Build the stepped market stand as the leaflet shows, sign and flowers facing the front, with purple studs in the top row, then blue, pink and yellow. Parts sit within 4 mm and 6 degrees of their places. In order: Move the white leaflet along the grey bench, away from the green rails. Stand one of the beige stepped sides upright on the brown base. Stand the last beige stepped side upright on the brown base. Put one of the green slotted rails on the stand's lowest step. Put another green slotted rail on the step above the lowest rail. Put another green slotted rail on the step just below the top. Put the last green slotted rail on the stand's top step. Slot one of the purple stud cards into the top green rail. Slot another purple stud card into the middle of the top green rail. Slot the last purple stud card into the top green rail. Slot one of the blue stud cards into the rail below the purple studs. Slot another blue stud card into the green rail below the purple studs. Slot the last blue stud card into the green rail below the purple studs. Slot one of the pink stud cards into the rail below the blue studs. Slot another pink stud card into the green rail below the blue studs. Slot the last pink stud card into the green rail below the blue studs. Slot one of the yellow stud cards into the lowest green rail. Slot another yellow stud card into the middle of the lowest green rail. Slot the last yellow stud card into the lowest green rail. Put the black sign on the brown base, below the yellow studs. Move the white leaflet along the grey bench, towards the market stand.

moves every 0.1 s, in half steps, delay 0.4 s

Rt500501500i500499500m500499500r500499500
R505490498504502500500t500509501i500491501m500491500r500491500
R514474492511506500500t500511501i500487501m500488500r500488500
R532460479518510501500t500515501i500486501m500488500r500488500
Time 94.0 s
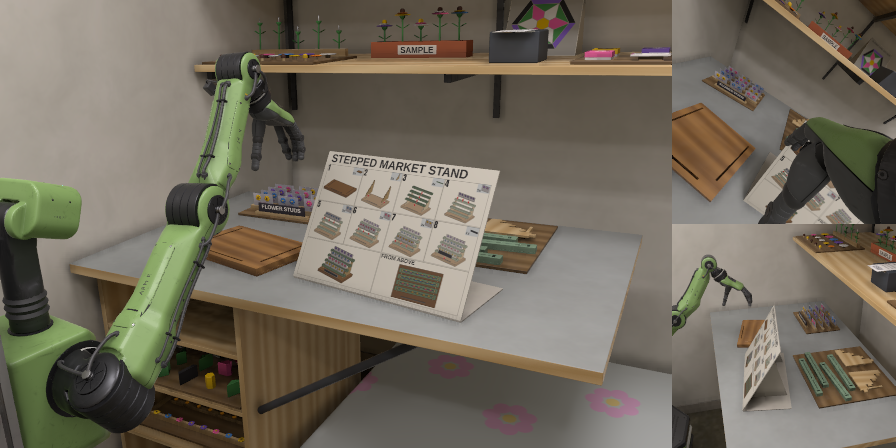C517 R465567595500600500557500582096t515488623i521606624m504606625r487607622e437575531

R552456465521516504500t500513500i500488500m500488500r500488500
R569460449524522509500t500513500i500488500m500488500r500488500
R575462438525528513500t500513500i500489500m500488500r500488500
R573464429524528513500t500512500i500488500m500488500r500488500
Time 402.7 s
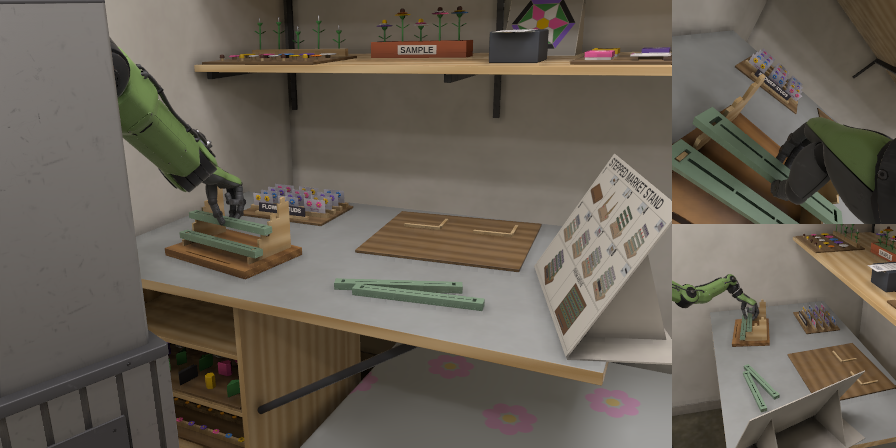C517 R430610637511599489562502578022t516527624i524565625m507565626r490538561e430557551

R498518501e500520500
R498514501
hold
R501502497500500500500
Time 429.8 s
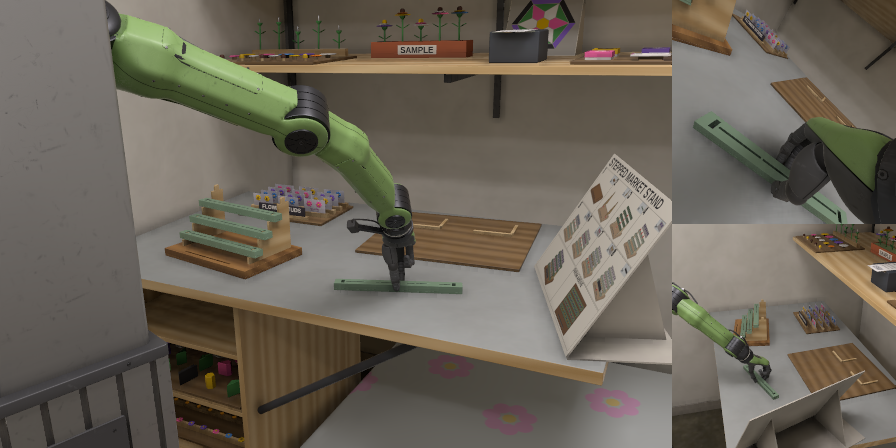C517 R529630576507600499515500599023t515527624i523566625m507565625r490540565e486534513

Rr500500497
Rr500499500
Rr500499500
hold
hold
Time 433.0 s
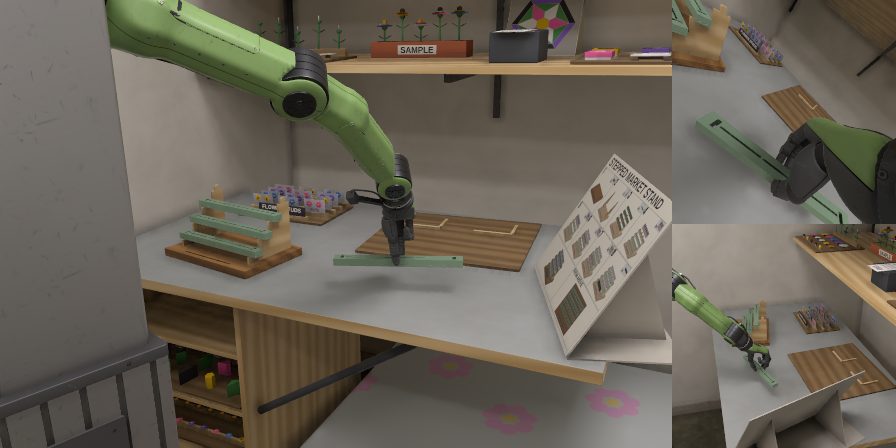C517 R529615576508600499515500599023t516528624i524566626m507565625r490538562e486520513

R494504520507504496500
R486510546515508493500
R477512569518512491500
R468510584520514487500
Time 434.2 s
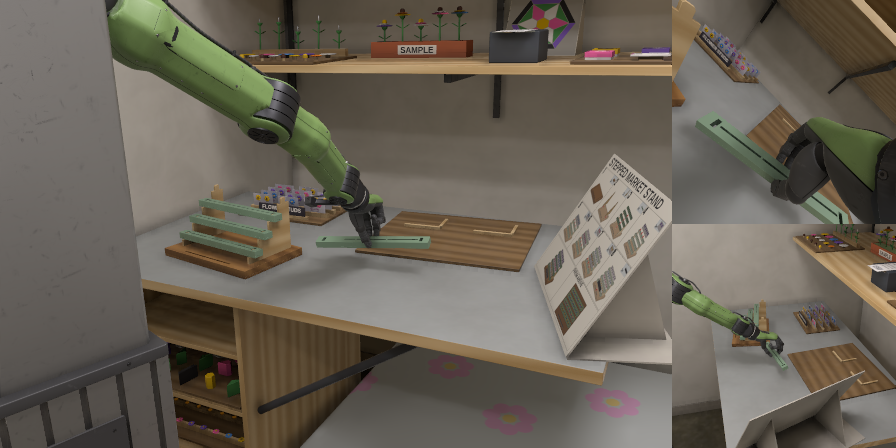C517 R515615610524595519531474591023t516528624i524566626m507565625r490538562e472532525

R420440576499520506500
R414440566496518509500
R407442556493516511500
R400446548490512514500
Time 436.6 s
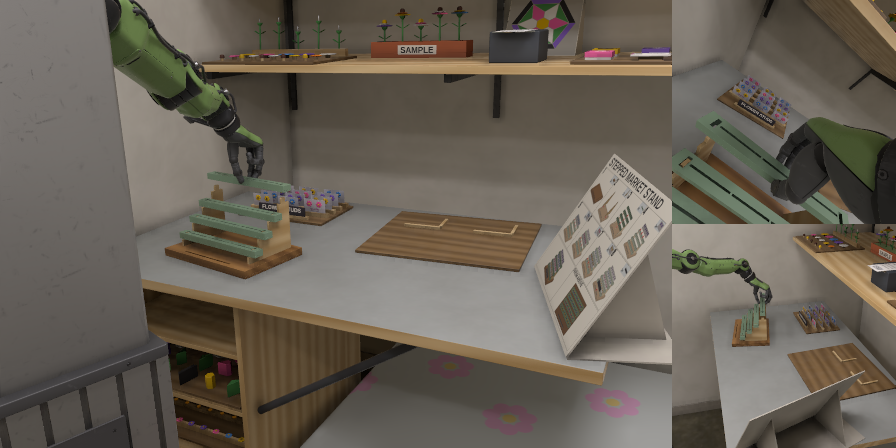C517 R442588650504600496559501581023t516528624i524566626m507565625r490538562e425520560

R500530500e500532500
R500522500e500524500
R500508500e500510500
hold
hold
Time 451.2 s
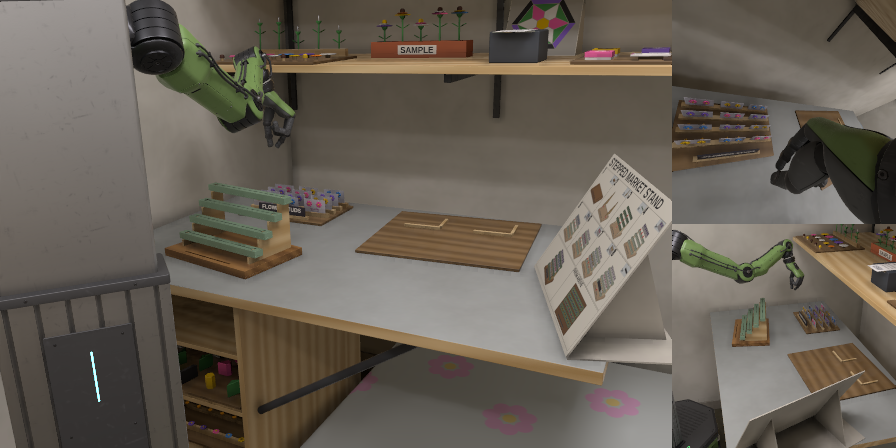C517 R456576693480597483591524535000t520537625i521557625m505534578r491533567e445542621

R500542500e500542500
R500544500e500542500
R498540499e500540500
R498536499e500538500
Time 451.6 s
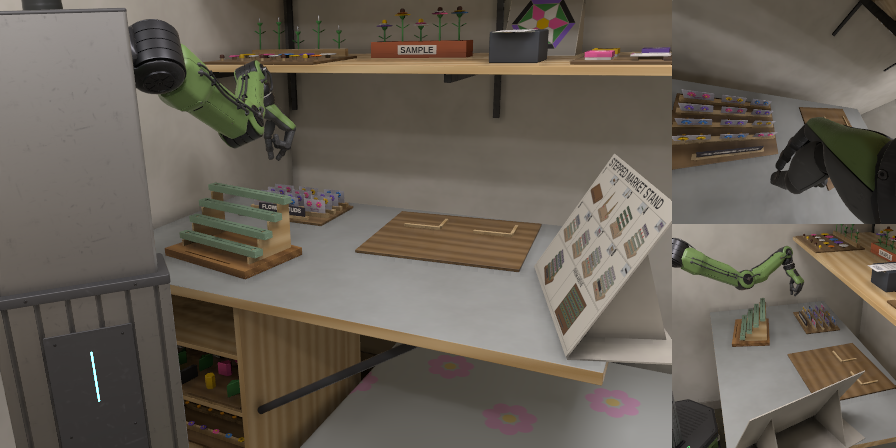C517 R456585693480597483591524535000t520537625i521557625m505534578r491533567e445551621

R500536500e500538500
R500538500e500540500
R500538500e500540500
R500540500e500540500
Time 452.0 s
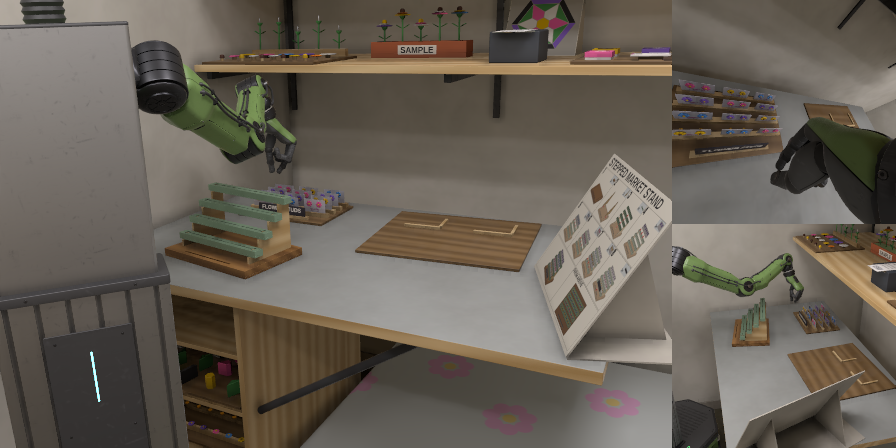C517 R456594693480597483591524534000t520537625i521557625m505534578r491533567e445560621

R500540500e500540500
R500540500e500540500
R500540500e500540500
R500536500e500540500
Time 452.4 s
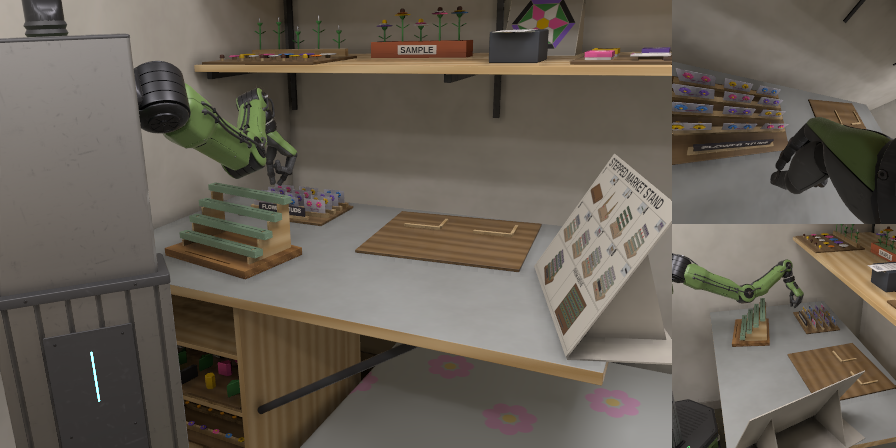C517 R456603693480597483591525534000t520537625i521557625m505534578r491533567e445568621

R498528499e500538503
R498518499e500526503
R500508500e500512500
hold
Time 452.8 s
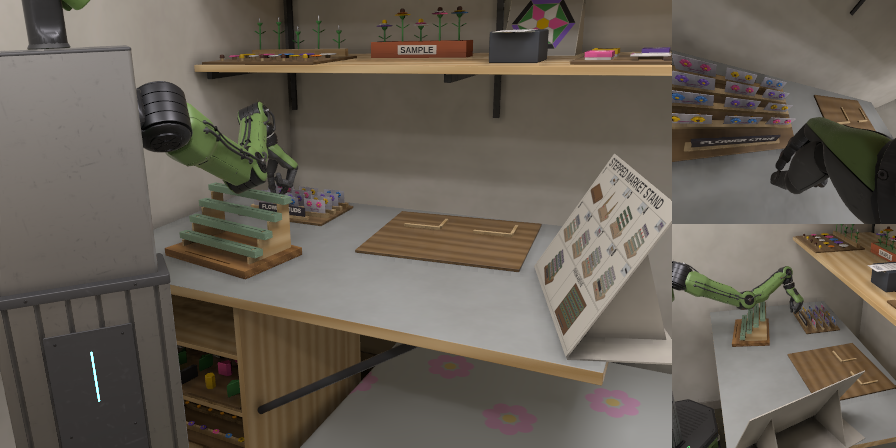C517 R456612693480597483591525534000t520537625i521557625m505534578r491533567e445577621

hold
R514498515507496498500
R528494533516494495500
R540486547526490492500
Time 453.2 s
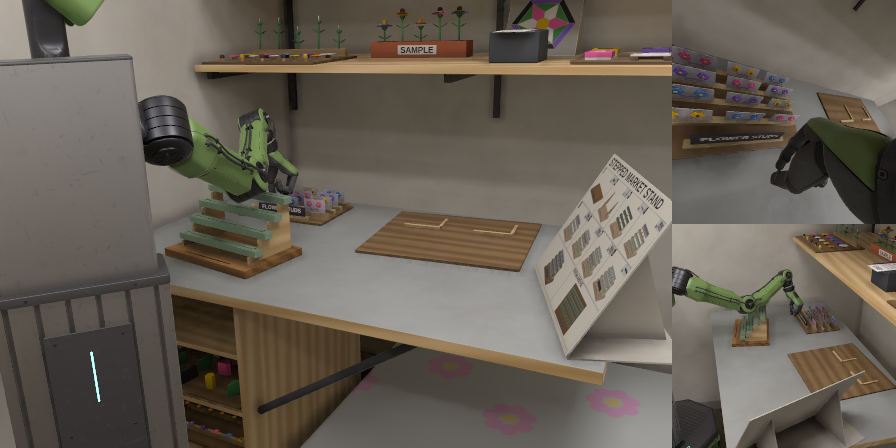C517 R456615693480597483591525535000t520537625i521557625m505534578r491533567e445583621

R548482559533486490500
R557474568536480485500
R563466572539476482500
R564464571537472478500
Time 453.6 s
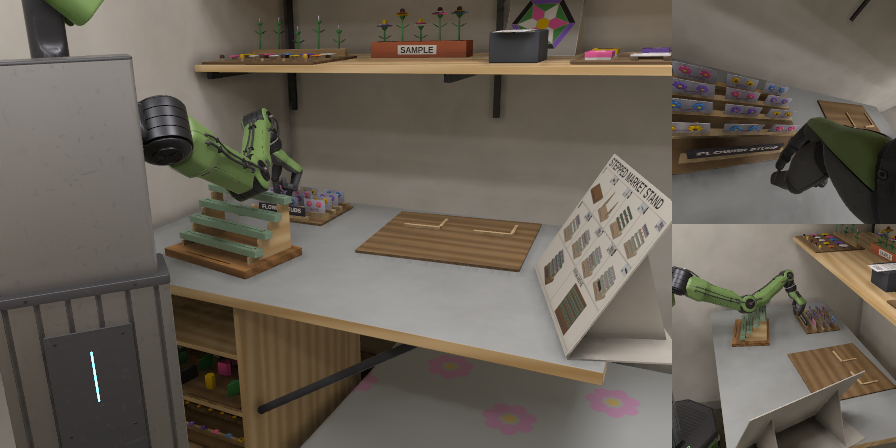C517 R460614698483598491590519539000t520537625i521557625m505534578r491533567e446582621

R562466564531470476500
R560474557523468472500
R554486548516466469500
R546510535504464465500
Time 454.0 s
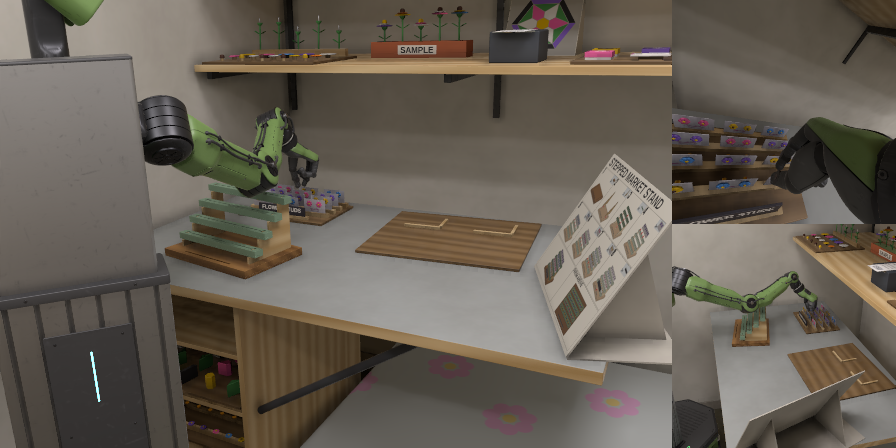C517 R474608714494599515583496555000t520537625i521557625m505534578r491533567e451580620

R536534522495466466500
R520550510489474474500
R504554501488482483500
R500542497492490491500
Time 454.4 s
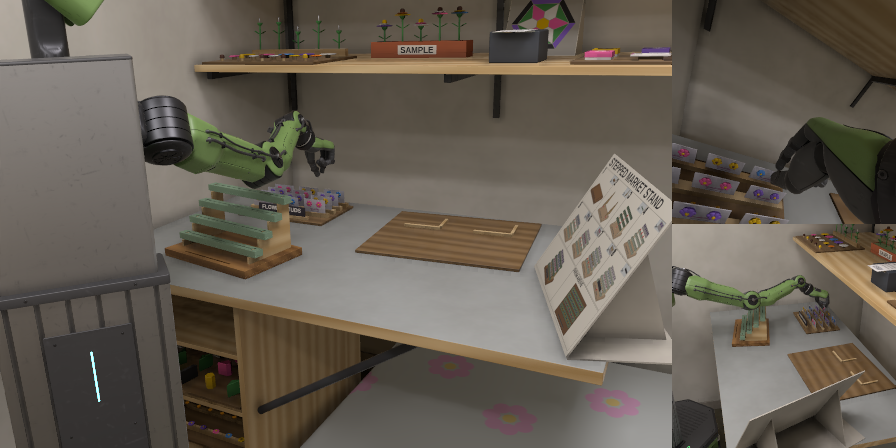C517 R487603726509595529563472572000t520537625i521557625m505534578r491533567e454575621

R500526497497496498500
R498512499500498500500
hold
hold
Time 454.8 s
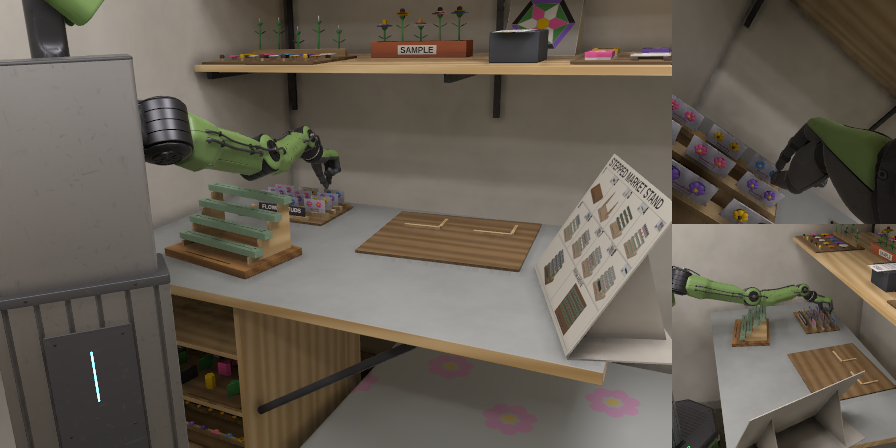C517 R491614728520595524544469584000t520537625i521557625m505534578r491533567e452571624

hold
hold
hold
R498502499
R498506496501500498500
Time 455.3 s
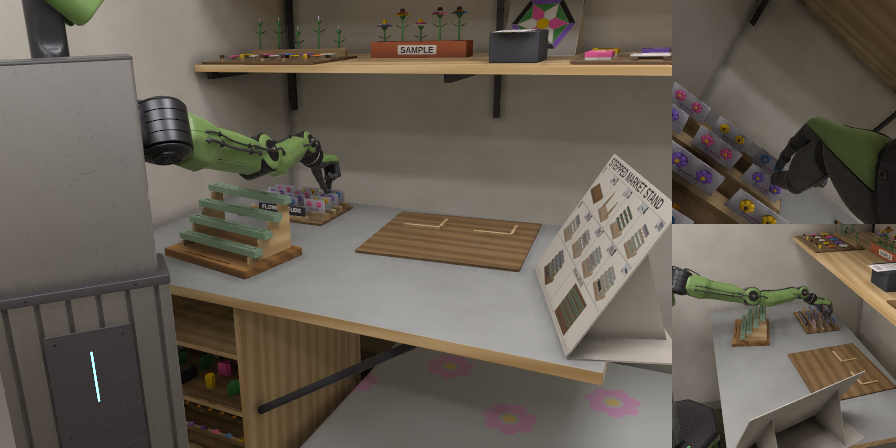C517 R491616728520595524543470585000t520537625i521557625m505534578r491533567e452571624

R498512496
R500516497
R498516499500500503500
R497516500
R498510499
R500506497
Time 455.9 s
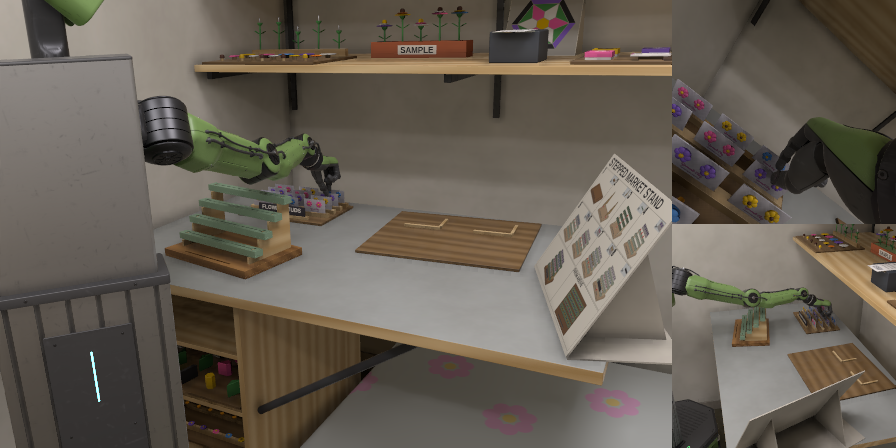C517 R490618727521595524543469585000t520537625i521557625m505534578r491533567e452573623

hold
hold
hold
Rt501509497
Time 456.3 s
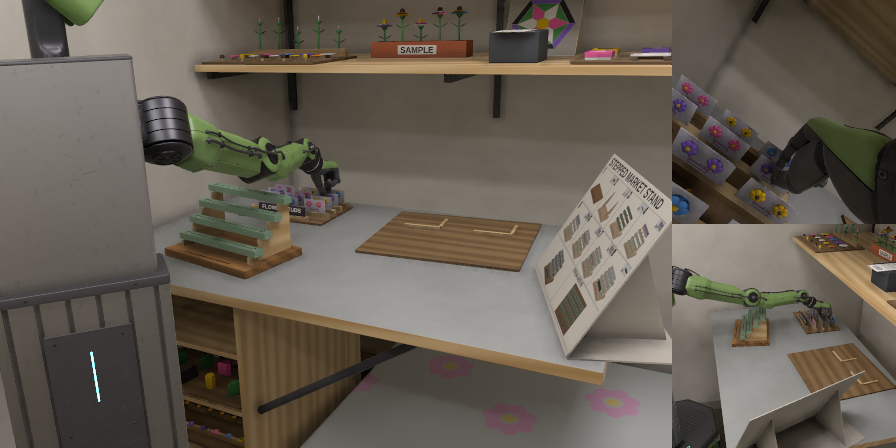C517 R490621727520595525543469585000t520537625i521557625m505534578r491533567e451572624

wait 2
Rt501505498
Rt501507498
Rt501509497i501498500
Rt501509496i501496499
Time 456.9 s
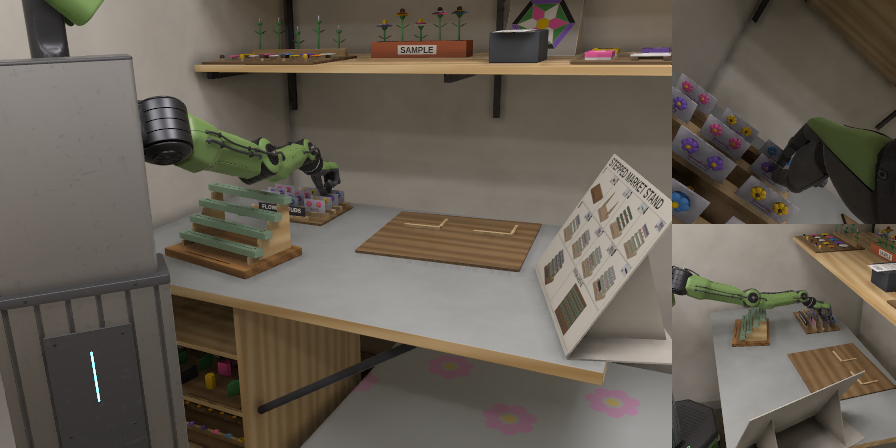C517 R490621727520595525543469585000t521543623i521557625m505534578r491533567e451573624

Ri500494498
Ri499492498
hold
hold
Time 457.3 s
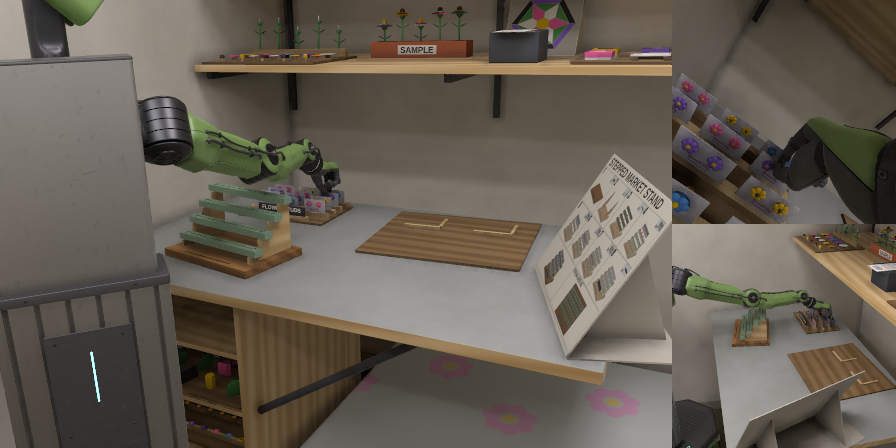C517 R490621727520595525543469585000t521547622i521559626m505534578r491533567e451573624

hold
hold
R498492499e501496498
R498478499e501482498
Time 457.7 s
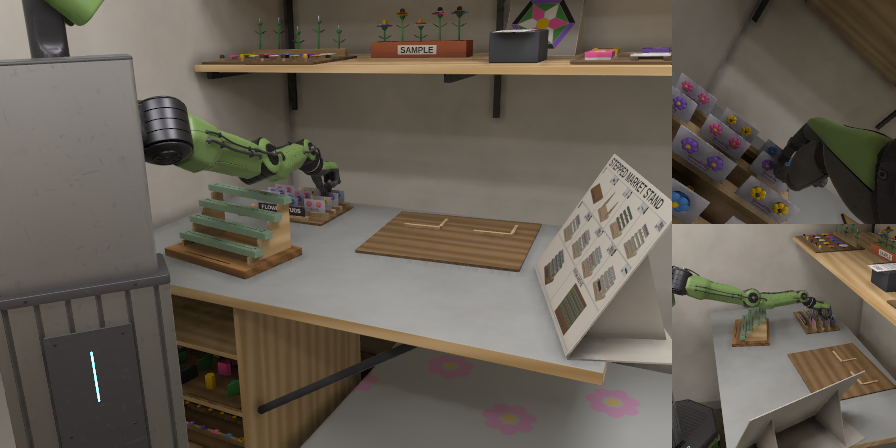C517 R490621727520595525543469585000t521547622i522558626m505534578r491533567e451573623

R500464500e500466500
R500454500e501464498
R498452499e502466497
R500454497e502462497
R501454498e501458498
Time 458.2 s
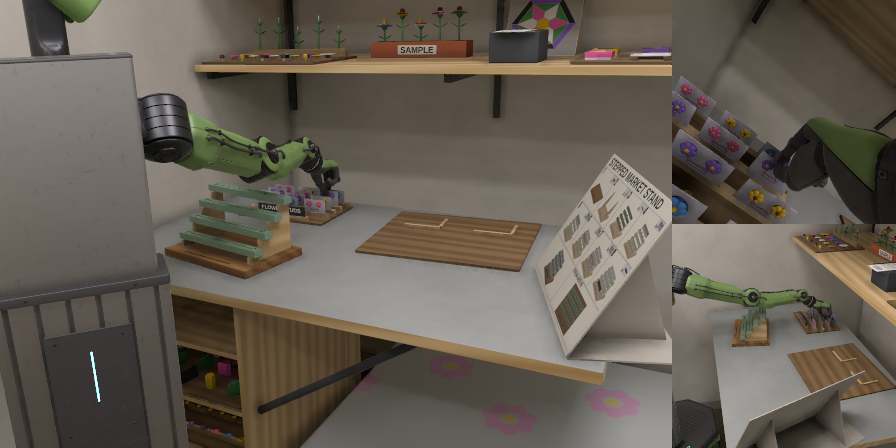C517 R490619727520595525543469585000t521547622i521558626m505534578r491533567e451571623

R500458500e500456500
R500460500e500458500
R498460499e500460500
R498456499e501460498
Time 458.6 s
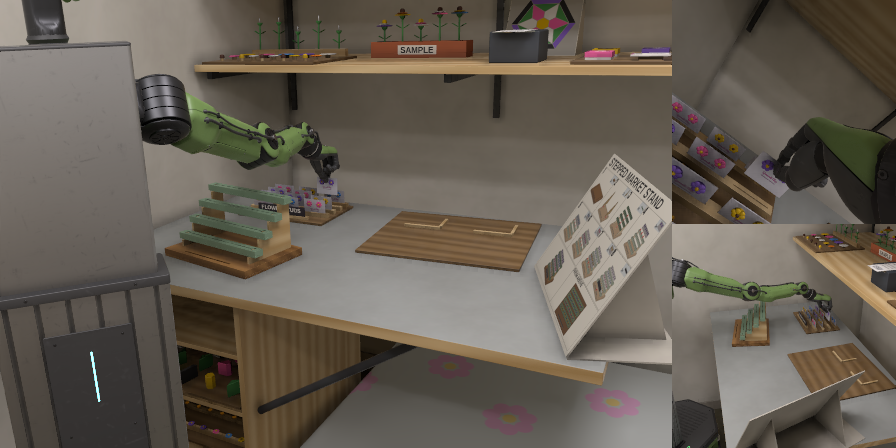C517 R490608727520595525544469585000t521547622i521558626m505534578r491533567e452563623

R500456500e500458500
R500460500e500460500
R500466500e500462500
R500474500e497462500
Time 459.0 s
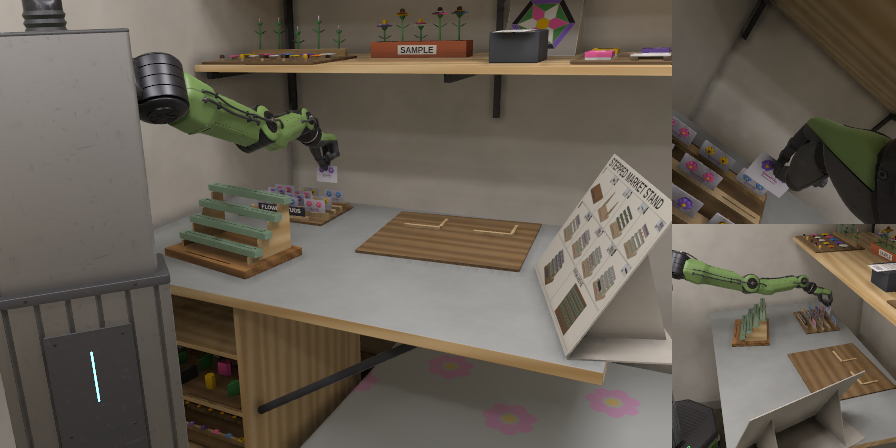C517 R490599727520595524543469585000t521547622i521558626m505534578r491533567e452553623

Re497476500
hold
hold
R500498500
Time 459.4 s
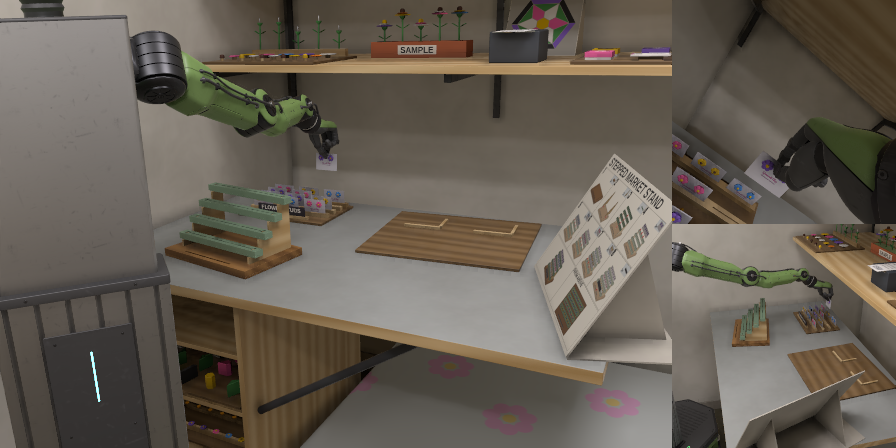C517 R490591727520595525543469585000t521547622i521558626m505534578r491533567e452544623

hold
R502498497
R518504486502506501500
R536514469502512501500
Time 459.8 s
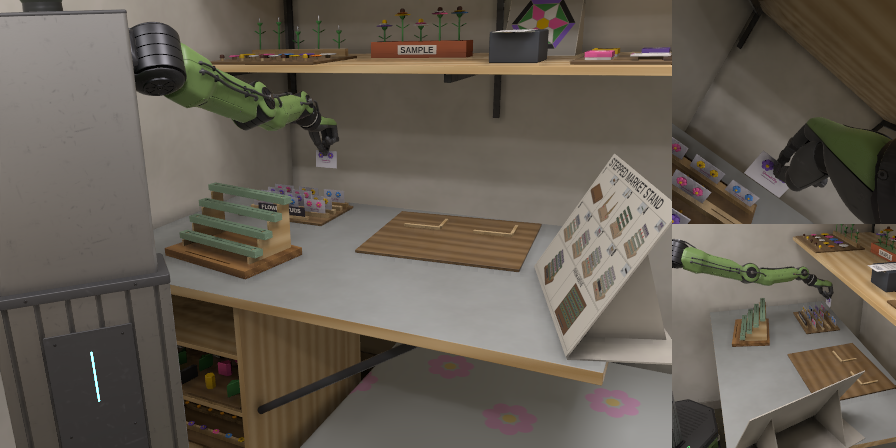C517 R490589727520595525543469585000t521547621i521558626m505534578r491533567e451541623

R553518452502518501500
R564518435503524500500
R564514415504528498500
R554508401506528495500
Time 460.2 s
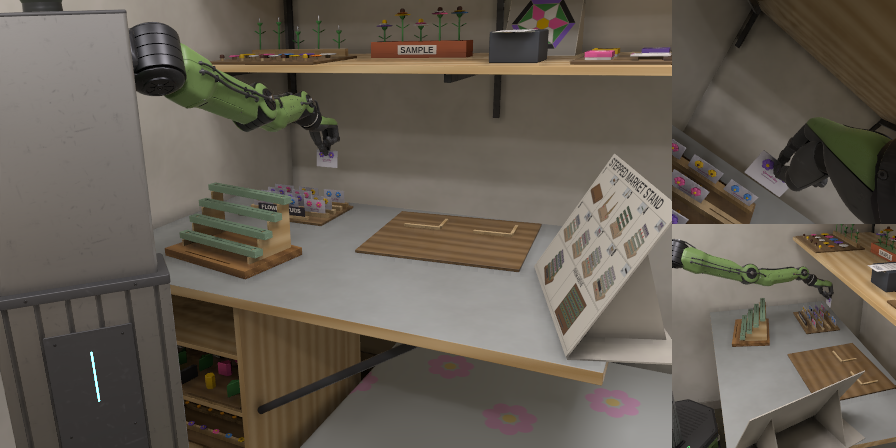C517 R492590726520595524545469584000t521548621i522558626m505534578r491533567e453543622

R532504394509524494500
R505502396509520494500
R482502414505514496500
R474506435504508498500
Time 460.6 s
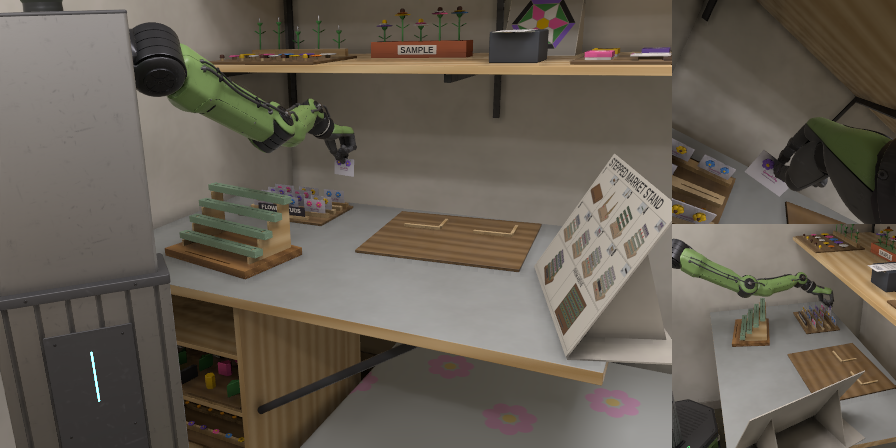C517 R505593712525594523559467574000t521548621i522558627m505534578r491533567e464553609

R477508458
R485506474500502500500
R493504490
hold
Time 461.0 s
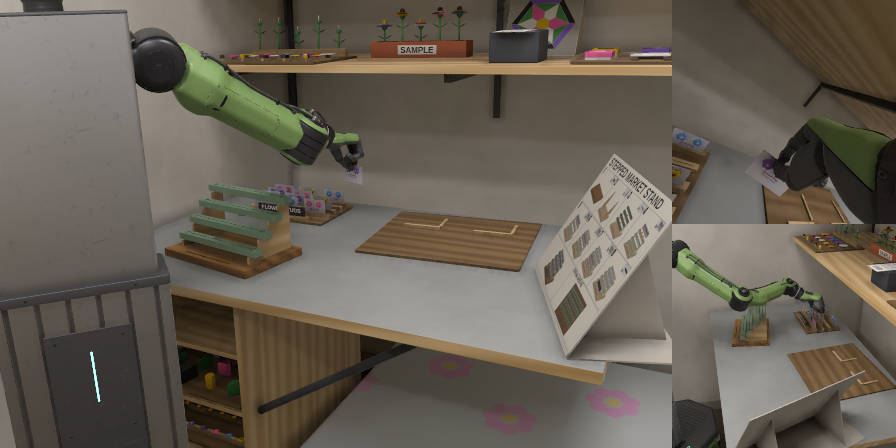C517 R507594690532592525567460562000t521548621i522558627m505534578r491533567e482555588

hold
hold
B499500500
B490500500
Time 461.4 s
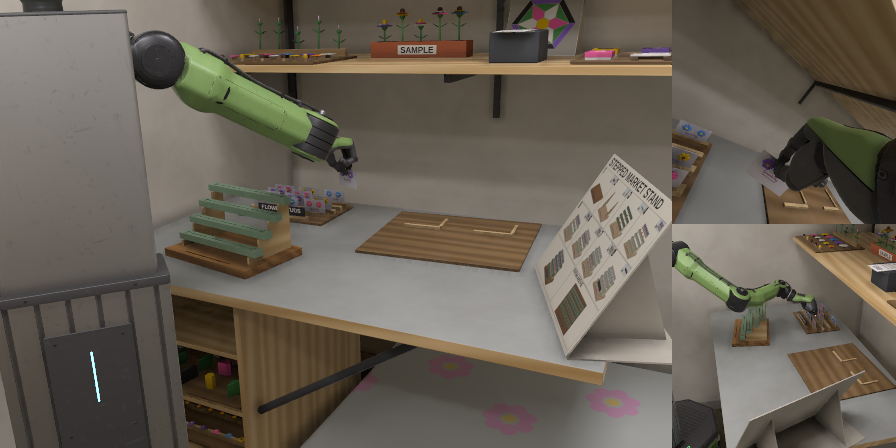C517 R504595683533591525568459560000t521548621i522558627m505534578r491533567e487552583

B475500500
R500496493 B462500500
B459500499
B465500499
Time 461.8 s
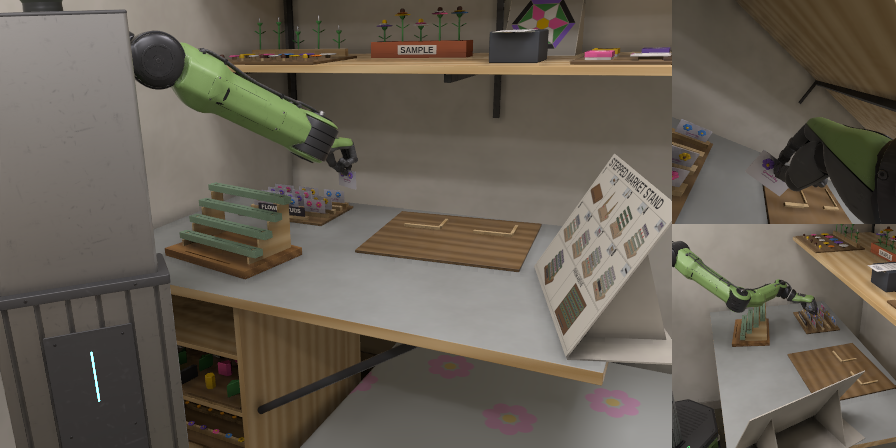C517 R504595683533591525568459560000t521548621i522558627m505534578r491533567e486553583

B478500499
B493500504
B500500516
B500500533
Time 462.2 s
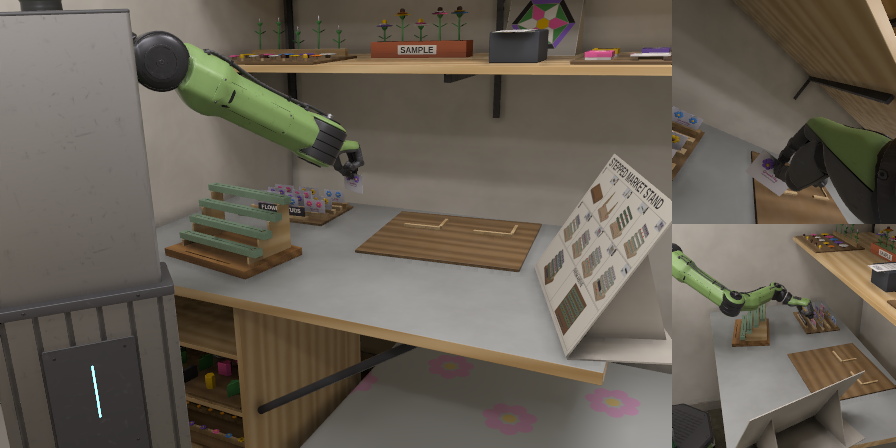C517 R509595670533591525568459560000t521548621i522558627m505534578r491533567e492553570

R497498500 B499500548
R497496497 B498500559
B497500566
R497500503 B498500567
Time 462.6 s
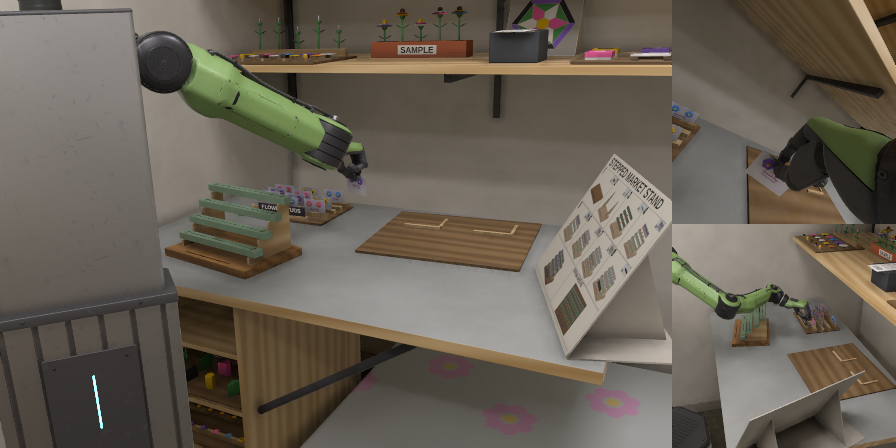C517 R508595667532591526567459562000t521548621i522558627m505534578r491533567e493553566

B498500564
B498500555
R500498497 B498500543
B499500528
